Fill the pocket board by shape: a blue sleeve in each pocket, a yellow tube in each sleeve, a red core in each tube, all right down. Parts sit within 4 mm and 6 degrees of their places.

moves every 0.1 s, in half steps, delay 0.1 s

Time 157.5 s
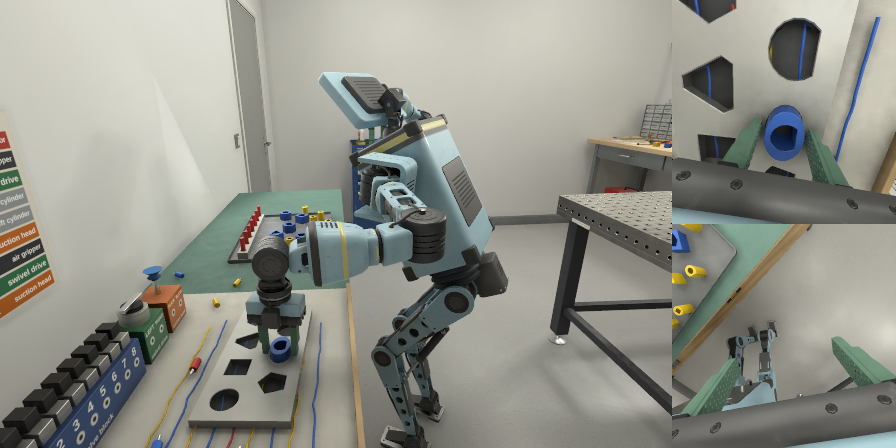C519 R541554659500600499549501587110e598536696 L464629410500600500599500486053e540571426

L500492500
L500476500
L499458506500500500512
L495444521e496486499
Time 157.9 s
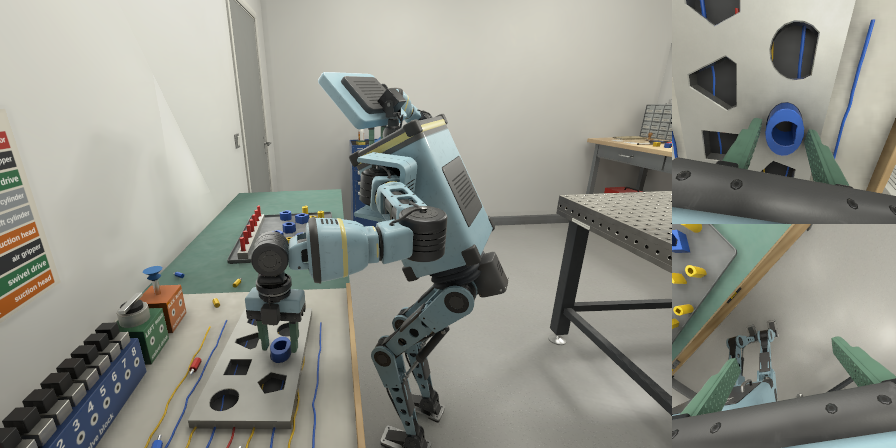C519 R541554659500600499549501587110e598536696 L464625411500600500599500486053e540570426

L489444546500502500500e494492499
L482468580500504500500e488496498
L476490607e481498497
L471500626502504500500e465500495
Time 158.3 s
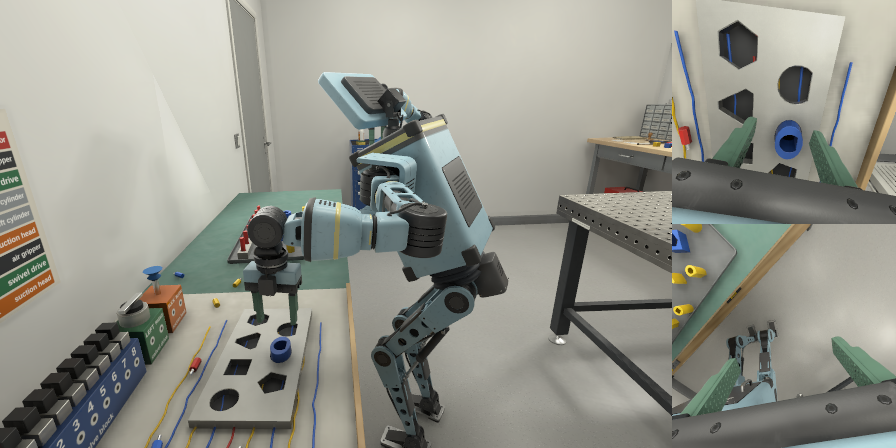C519 R541554659500600500549501587110e598536696 L461616423500600499599500484065e539568426

L471502636502504500500e451502496
L471500638502504500500e439498496
L471500636502504500500e425498498
L471500638502506500500e409496502
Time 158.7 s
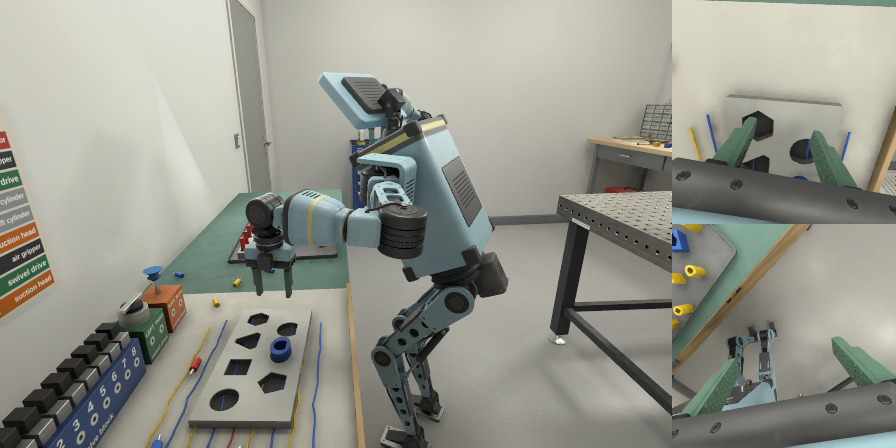C519 R541554659500600499549501587110e598536696 L455616452500600500598500482065e529567425

L471502638e394498511
L471500638502504500500e384496520
L471500636502506500500e377490531
L471500636e369490545
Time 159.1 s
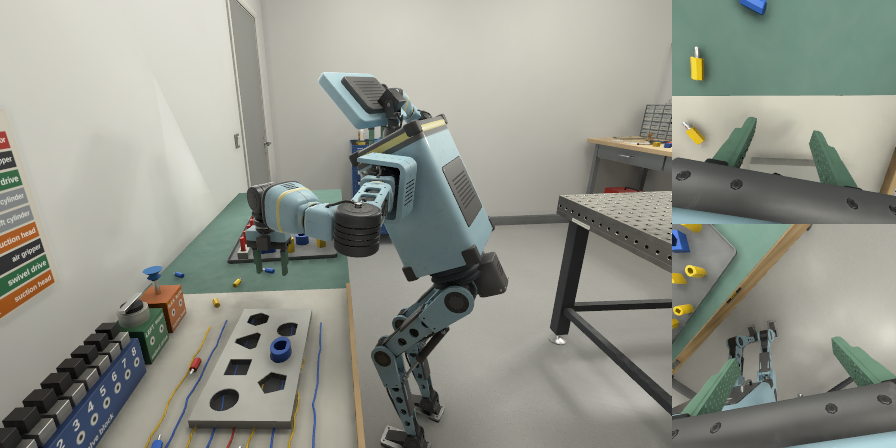C519 R541554659500600499549501587110e598536696 L448616482500600500598500478065e507566427

L471500636500504500500
L471500636500504500500
L471502636502504500500
L471500636502506500500
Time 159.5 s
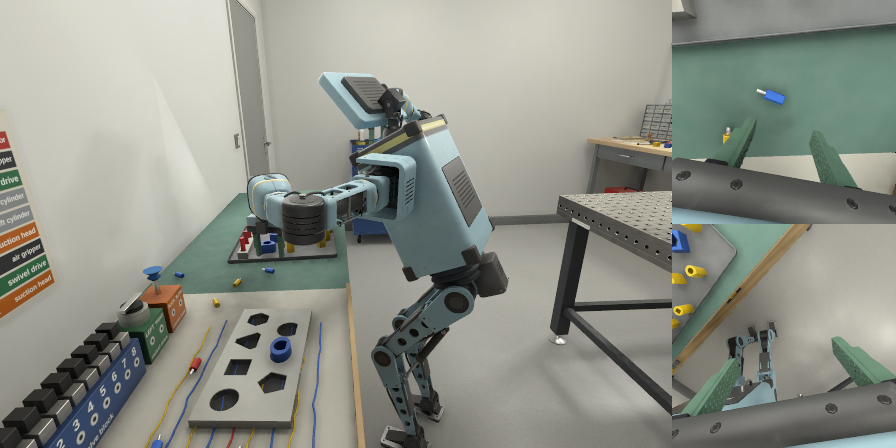C519 R541554659500600500549501587110e598536696 L442616512500600499597500475065e478564440

L471500636
L471500634500504500500e413490613
L473500626500504500500
L476498607502504502500
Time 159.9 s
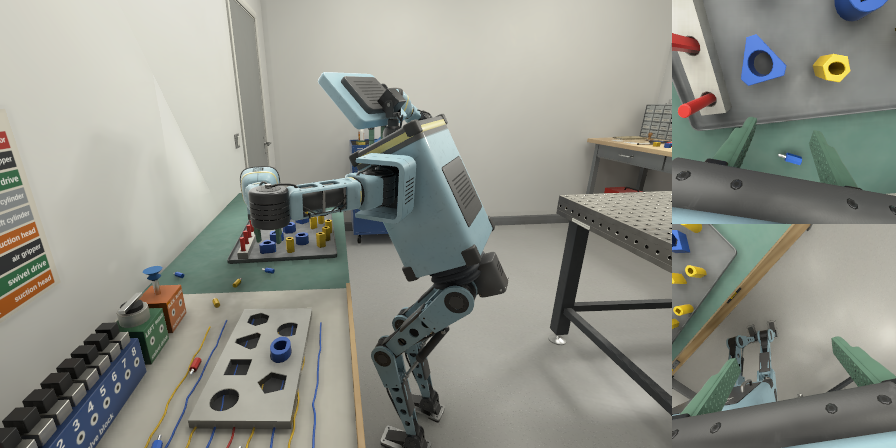C519 R541554659500600500549501587110e598536696 L435616541501600499596499472065e455563463

L483500582502504502500
L489500546
L495500519
L497500505
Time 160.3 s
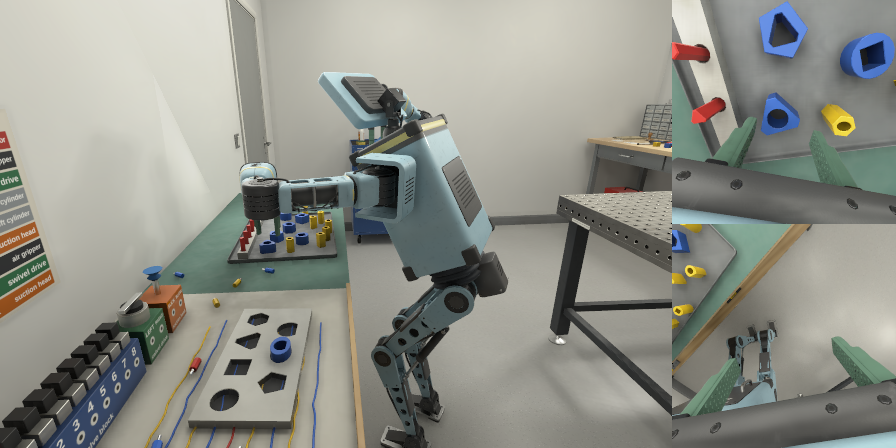C519 R541554659500600499549501587110e598536696 L432616556500600500595500470065e447563480

hold
L500500500
hold
L500506498
L497522496
L497538494498500502500
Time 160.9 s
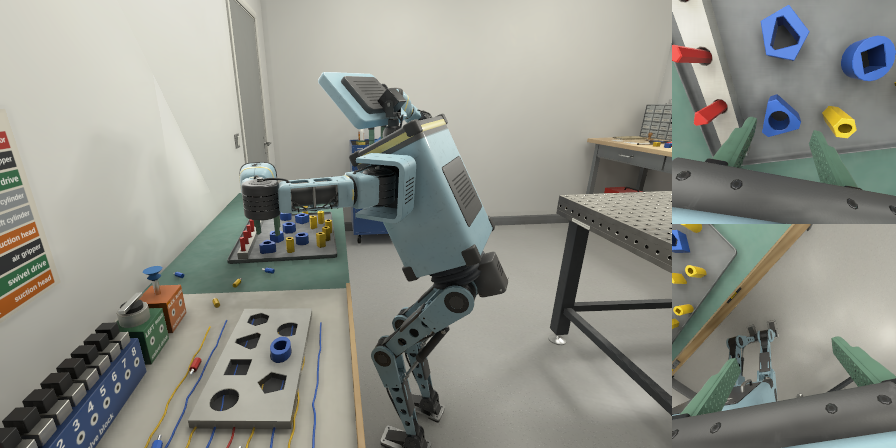C519 R541554659500600499549501587110e598536696 L432616556500600500595500470065e447563480

L497550496
L500546500
L500530500
L500514500
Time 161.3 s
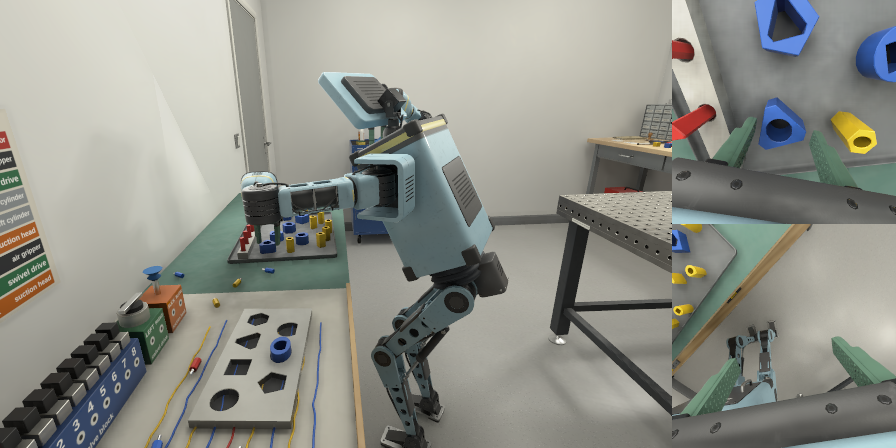C519 R541554659500600499549501587110e598536696 L432626555499600499595501470065e447567480

hold
hold
L500500500500500500477
hold
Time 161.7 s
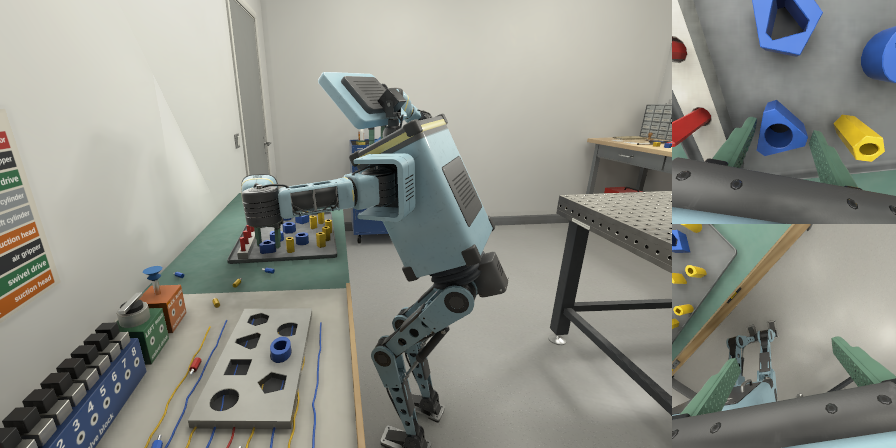C519 R541554659500600499549501587110e598536696 L432628556499600499595501470065e447568480

hold
hold
hold
hold
L499482496e501486494
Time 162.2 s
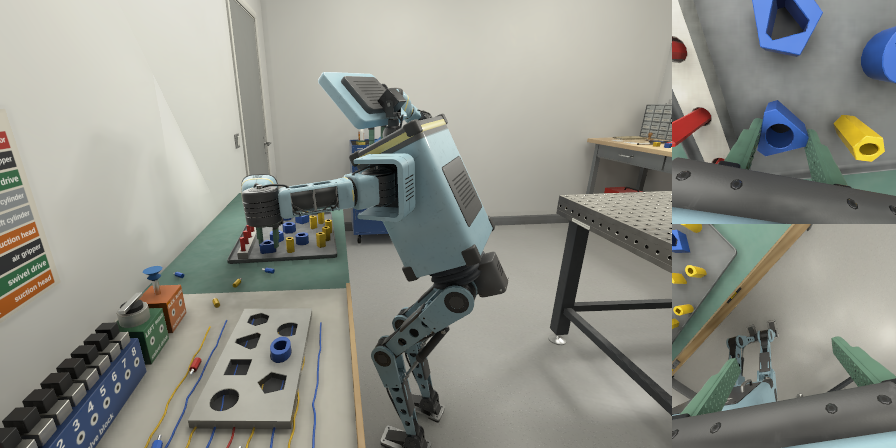C519 R541554659500600499549501587110e598536696 L432628556499600499595501470050e447568480

L500460488500496500500
L504432461500488500500
L507418430500480498500
L510442395500470498500
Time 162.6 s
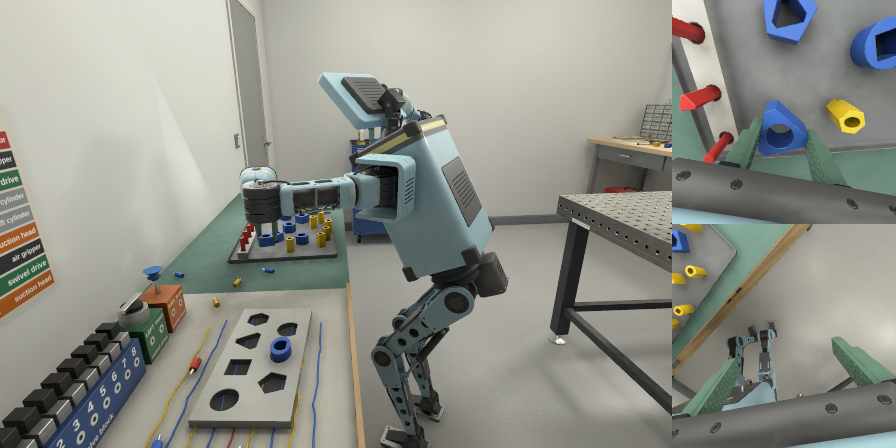C519 R541554659500600499549501587110e598536696 L432617550499600499597501476050e448564476

L512476371500462500500
L514494358500460500500
L515498354500460498500
L515500354500458498500
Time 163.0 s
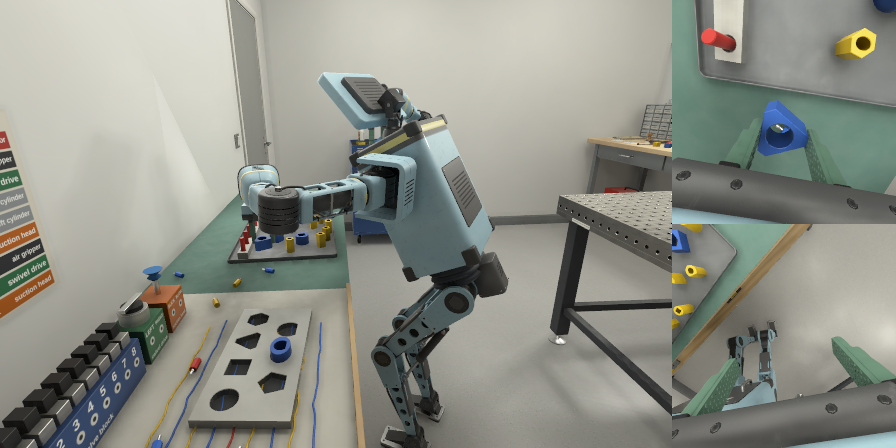C519 R541554659500600499549501587110e598536696 L435611522499600500600501503050e462563454

L514500356500458500500
L514500356498458500500
Re498500500 L514500356498460500500e610514442
L513500354500460500500e610516454
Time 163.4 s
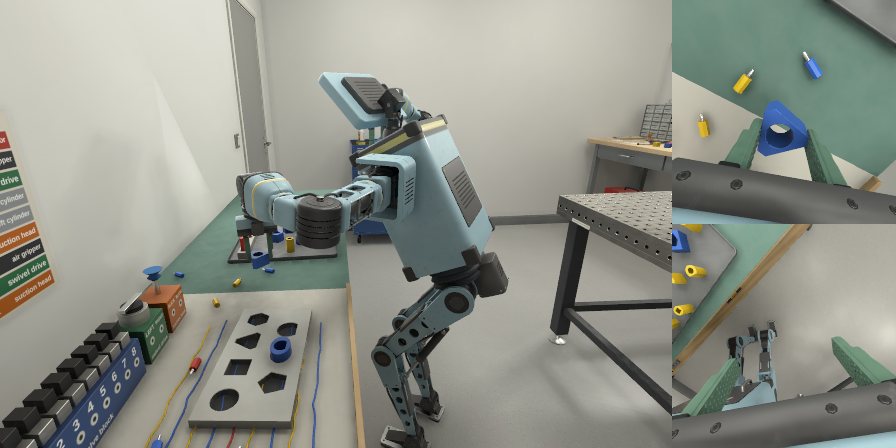C519 R541554659500600499549501587110e598536696 L438611490499600500594501534050e487564435

L513500354500458500500e602514466
L513500354498458498500e589510476
L514500356498458498500e578508484
L514500356498458500500e567504489
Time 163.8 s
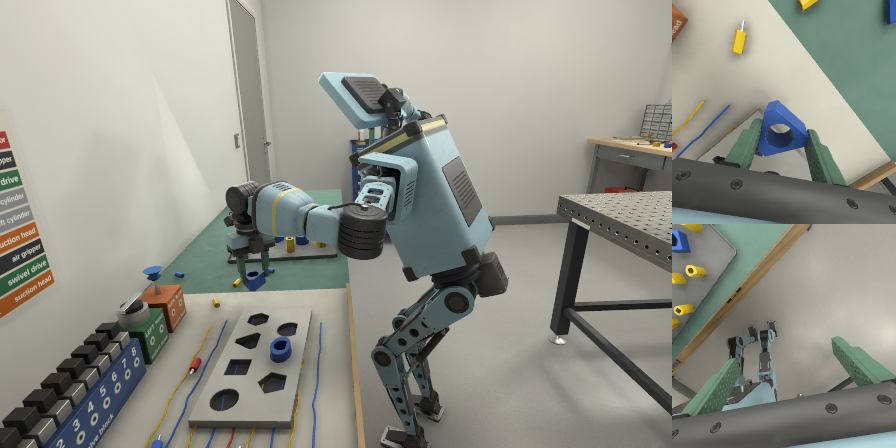C519 R541554659500600499549501587110e598536696 L442612459500600500579500561050e509568427

L514502360498460500500e552500494
L513514376498466500500e534500497
L508526397498472500500e520502499
L504530437498482500500e512508500
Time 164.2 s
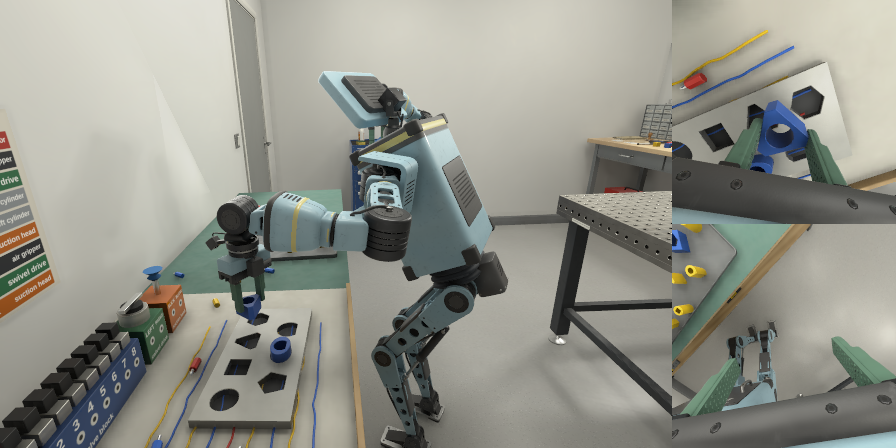C519 R541554659500600500549501587110e598536696 L445614430500600500559500581050e521568425

L501526467498492500500e502506500
L498514490
L498506498500500500500
hold
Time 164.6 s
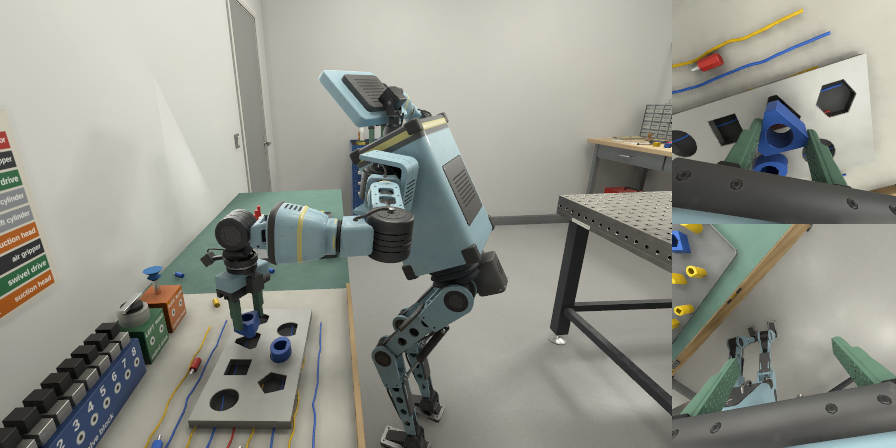C519 R541554659500600500549501587110e598535696 L446618424501600500554500584050e522569425

hold
L500508500
L500518498500498500500
L499522496498498500500
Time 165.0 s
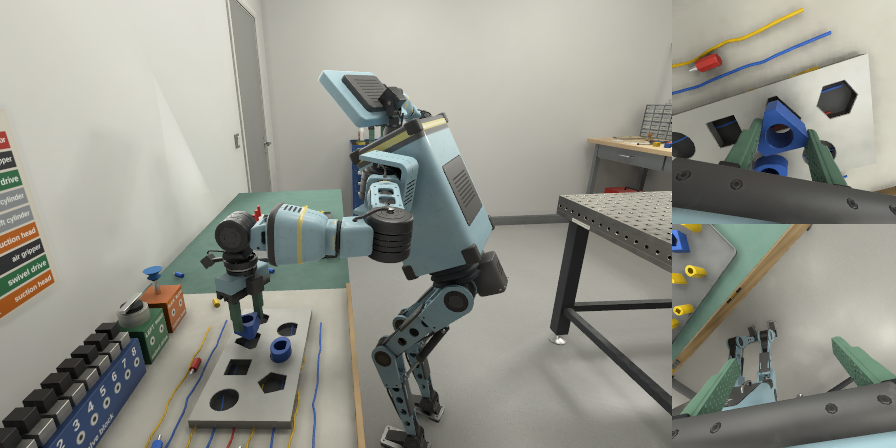C519 R541554659500600499549501587110e598536696 L446620423500600500554500584050e522569425

L499520496
L500516498
L500514500
L500514500
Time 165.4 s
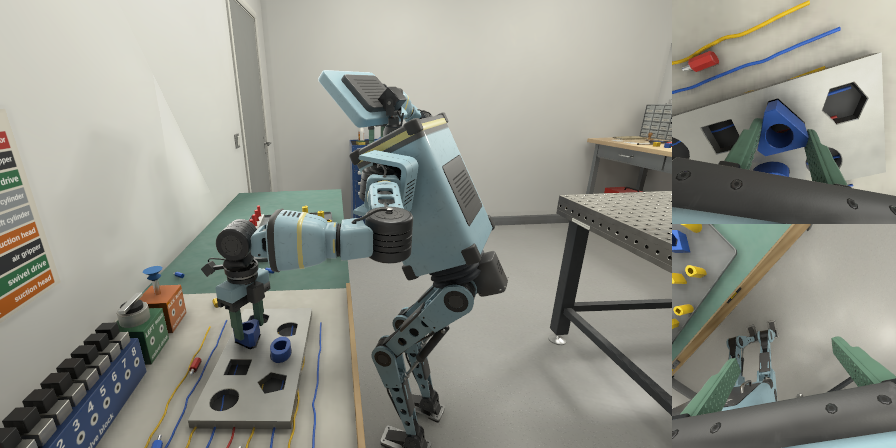C519 R541554659500600499549501587110e598536696 L446624423500600499553501585050e522569425

L500516500
L500518500
L500516500
Le498508500
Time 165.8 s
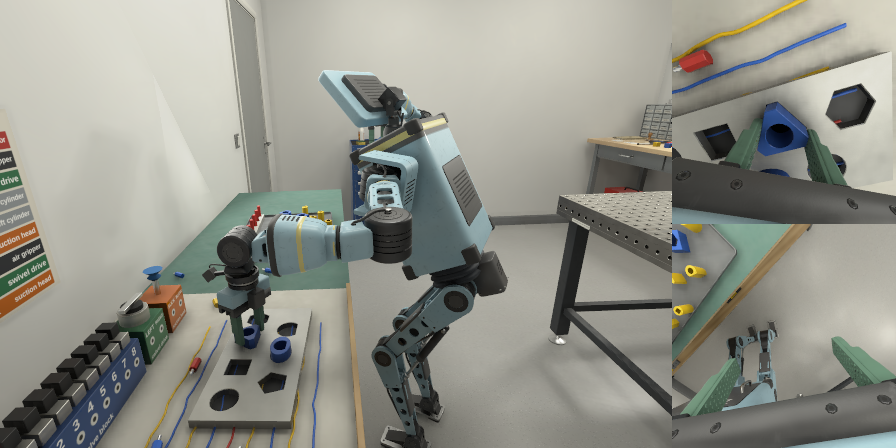C519 R541554659500600499549501587110e598536696 L446627423500600499553501585050e522569425

hold
hold
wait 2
L500502500500500500511
hold
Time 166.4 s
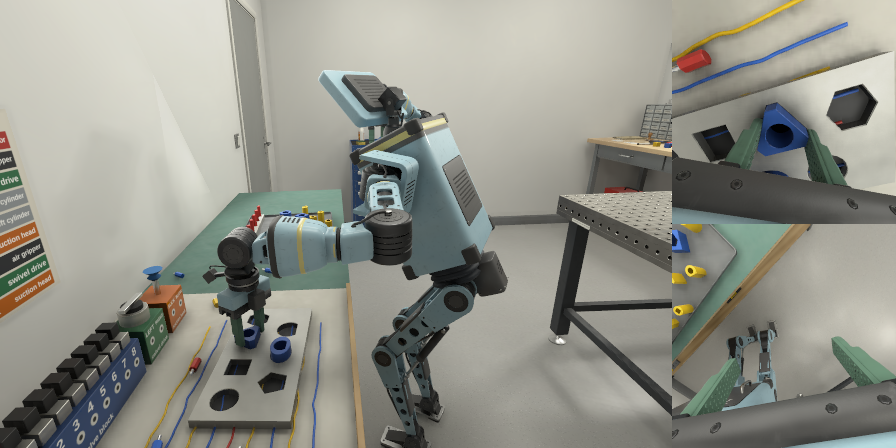C519 R541554659500600499549501587110e598535696 L446628423500600499553501585050e522570425

hold
hold
L500490500
L500472502
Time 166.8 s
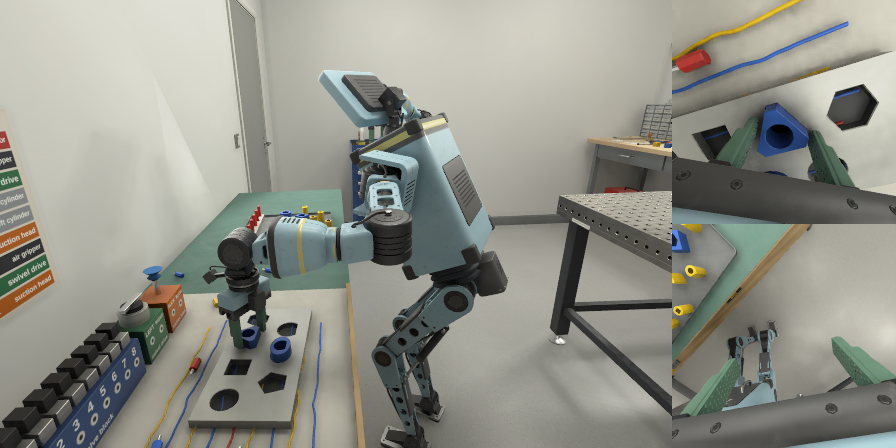C519 R541554659500600499549501587110e598535696 L446628423500600499553501585061e522570425

L500454512500500500503
L498438529e498496500
L497446559
L497472594502498500500
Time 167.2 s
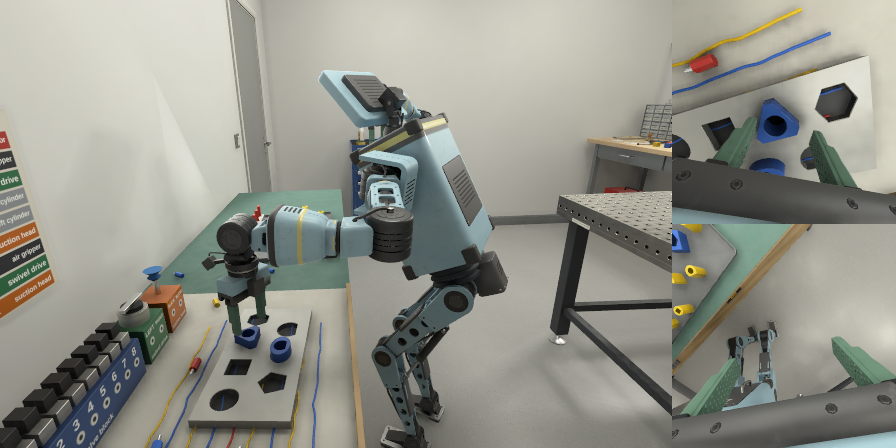C519 R541554659500600499549501587110e598536696 L446619426500600499553501585064e522569425

L497492622e476498502
L501500635e462502504
L504502643e450500506
L505500645502498500500e440494507
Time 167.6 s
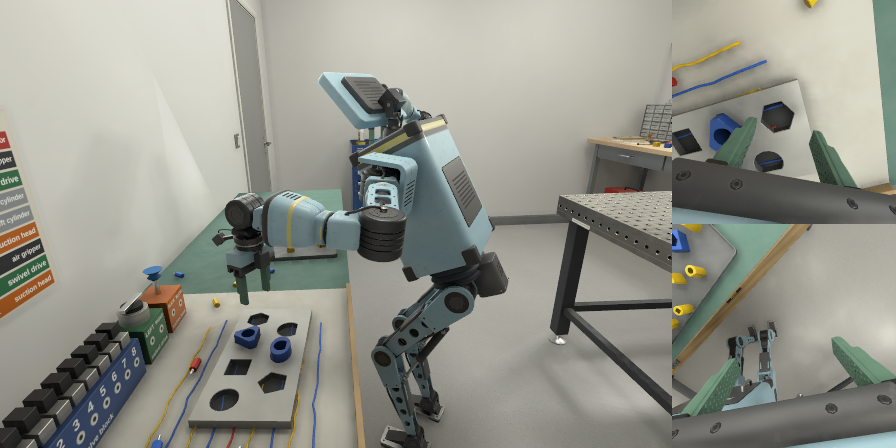C519 R541554659500600499549501587110e598536696 L445615450500600499552501585064e517569425

L507502645e424490516
L509502646502498498500e410488522
L513502646e400488532
L513500646502498500500
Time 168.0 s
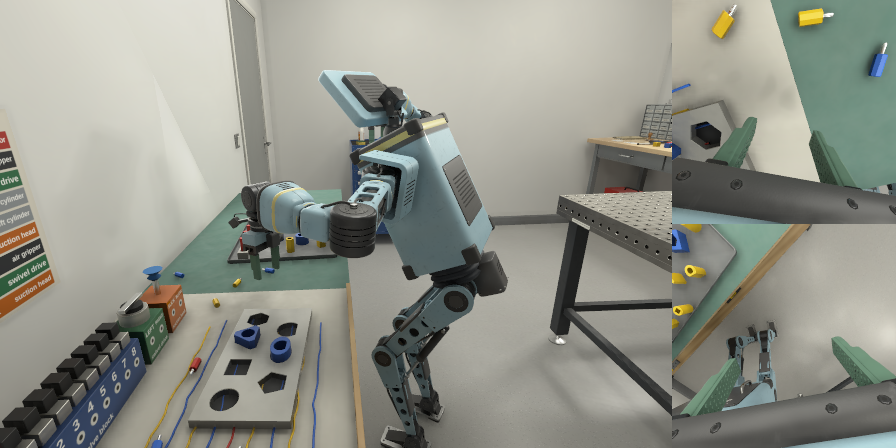C519 R541554659500600499549501587110e598536696 L446615481500600499551501586064e502567428

L517500643
L518500643502498500500
L518500643
L520500643500498498500e383476607
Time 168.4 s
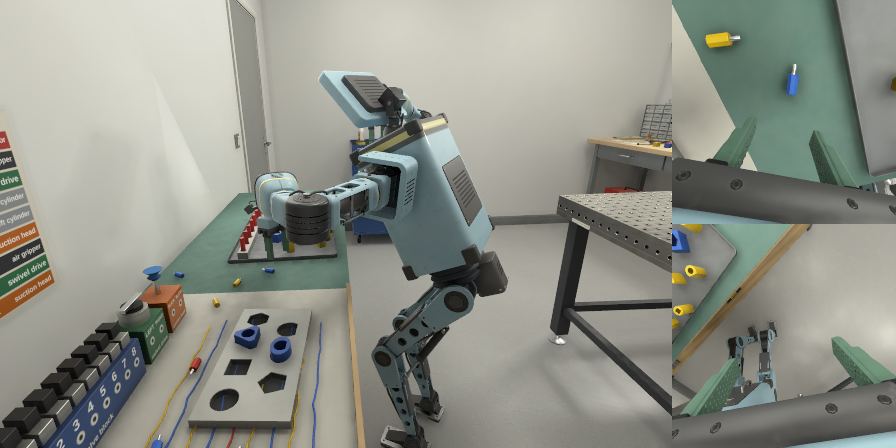C519 R541554659500600500549501587110e598536696 L449615512500600499550501587064e477563441

L524500642
L524498642502498500500
L526500640502496500500
L528500637e440490645
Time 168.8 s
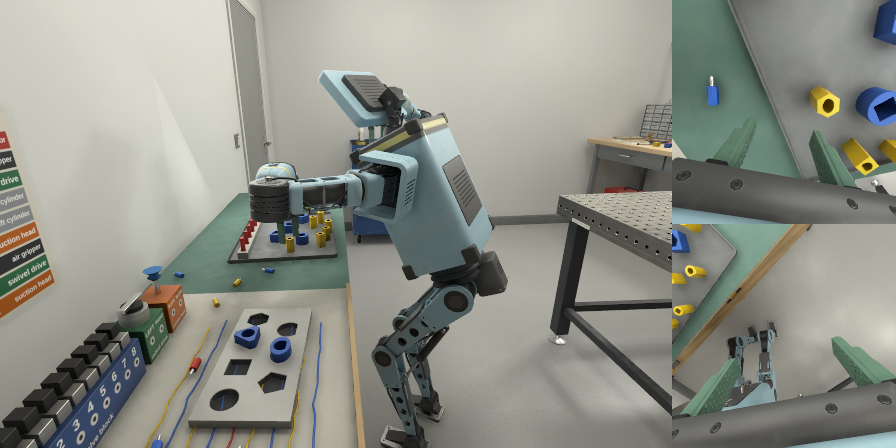C519 R541554659500600500549501587110e598535696 L454615543500600498549501587064e453559467

L525506622e459488628
L522512598
L514518565
L507526531
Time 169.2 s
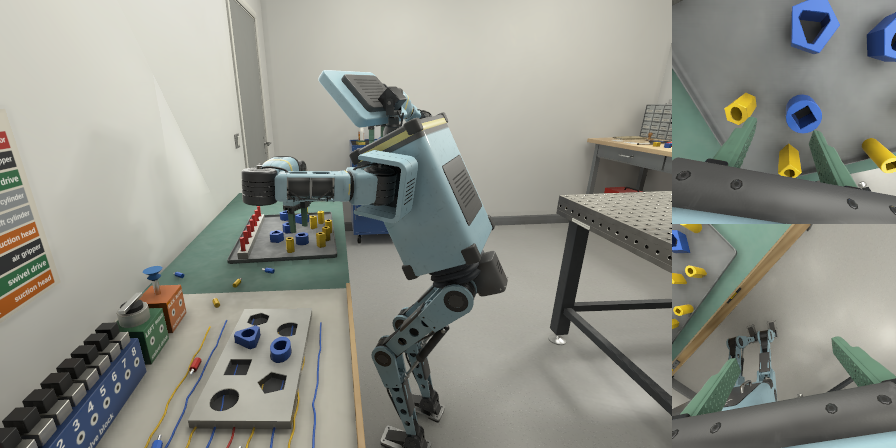C519 R541554659500600500549501587110e598535696 L459616569500600498548501588064e444557494

L502520510
L500510502
hold
hold
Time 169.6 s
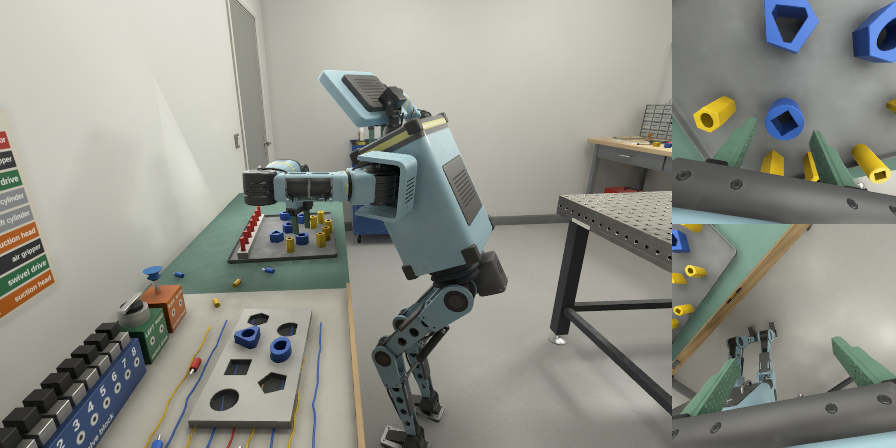C519 R541554659500600499549501587110e598535696 L460620573500600499548501588064e443559499

hold
L498510500
L498520500500500502500
L498528502
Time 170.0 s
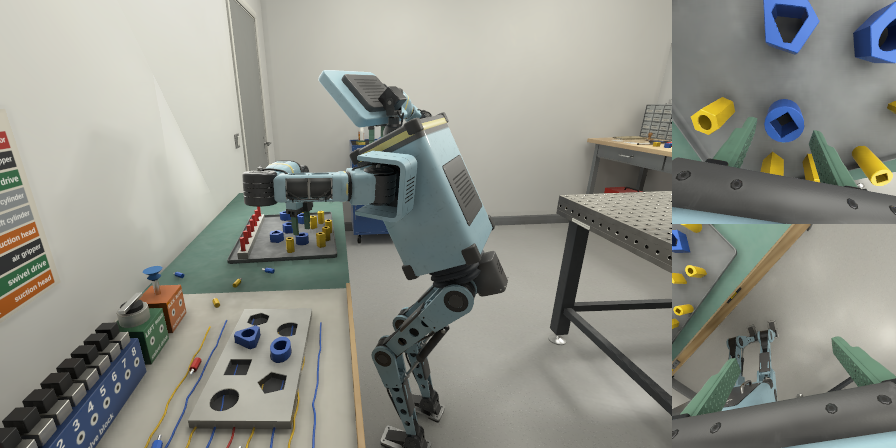C519 R541554659500600499549501587110e598535696 L460622573500600499548501588064e443560499

L500528502
L500524500
L500514498
hold
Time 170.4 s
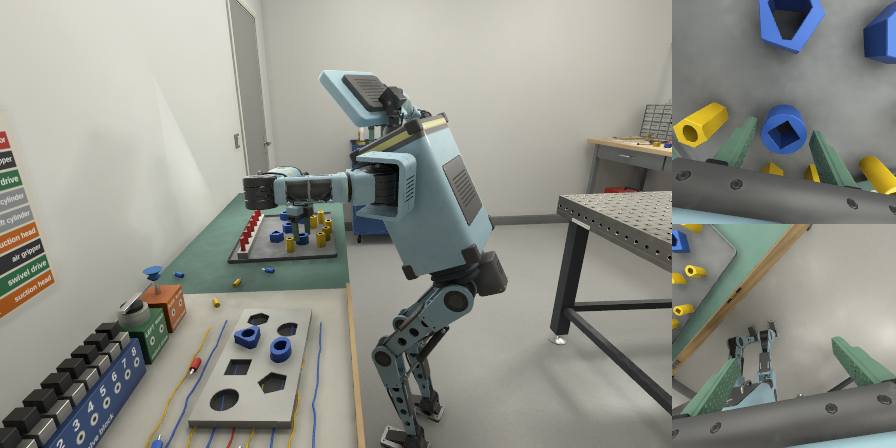C519 R541554659500600499549501587110e598535696 L460627574499600499548501588064e443563500

hold
L500500500500500500476
hold
L500502500
hold
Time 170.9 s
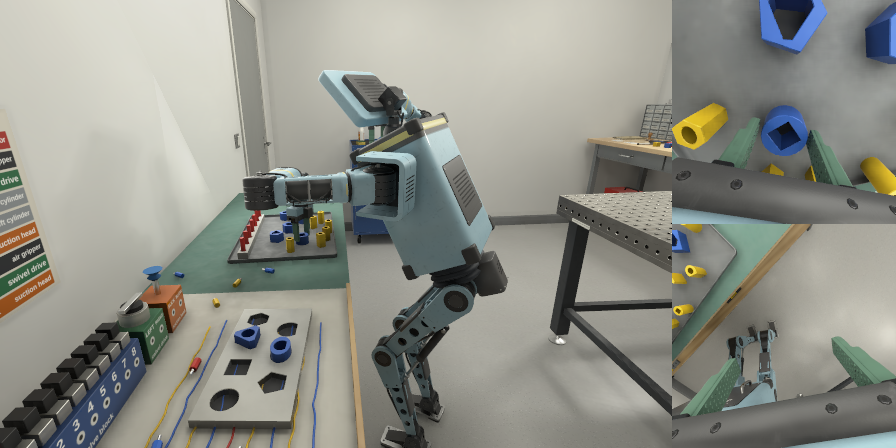C519 R541554659500600499549501587110e598535696 L460627574499600499548501588050e443563500

hold
hold
L500484500
L500462498
L496432490
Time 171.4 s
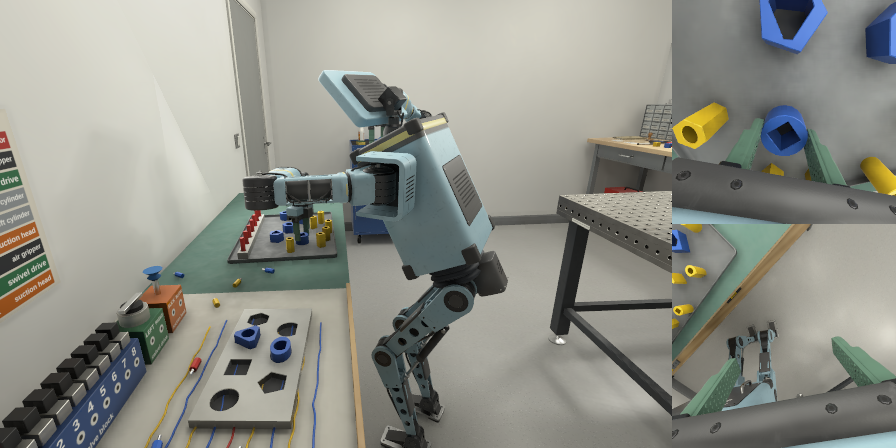C519 R541554659500600499549501587110e598535696 L460626574499600499548501588049e443563500

L496414472
L489428441500502500500e514462433
L482460410500504500500
L478484384500506498500
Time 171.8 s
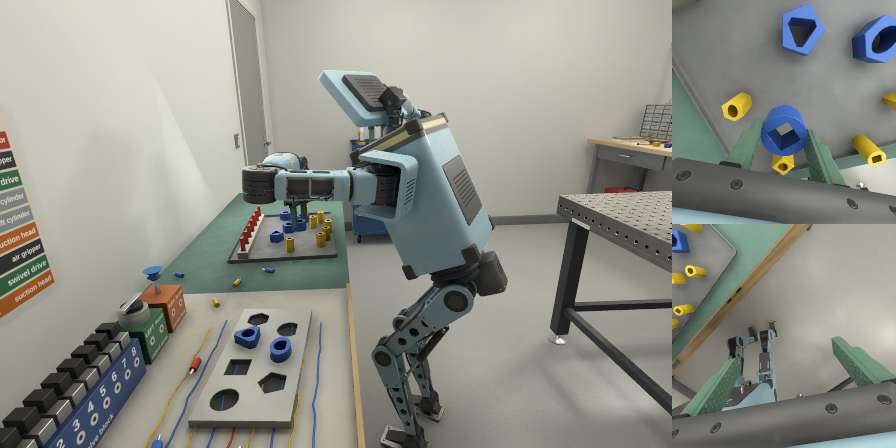C519 R541554659500600499549501587110e598535696 L459611567499600500548501588049e444555491

L475496368500508498500
L474500362498508500500
L476500362498506500500
L476500360498506500500
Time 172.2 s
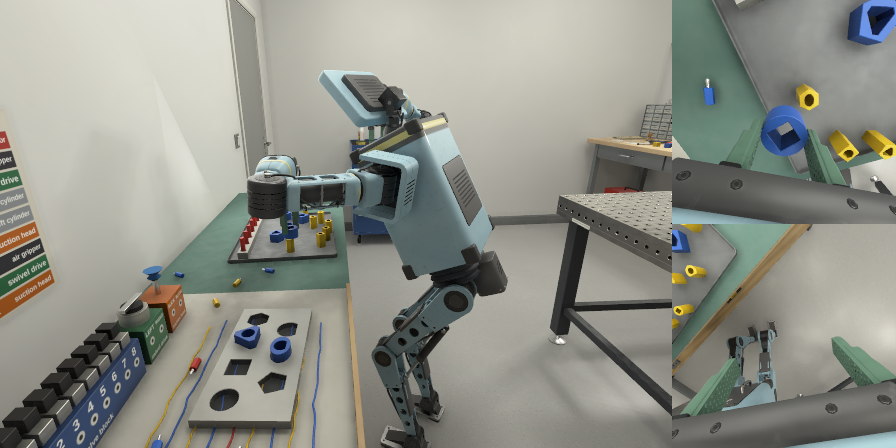C519 R541554659500600499549501587110e598535696 L454609540500600500553500585049e456558463

L476500360500506500500
L478500360500508500500
L480500359498508500500e613522421
L480500361498506502500e608524440
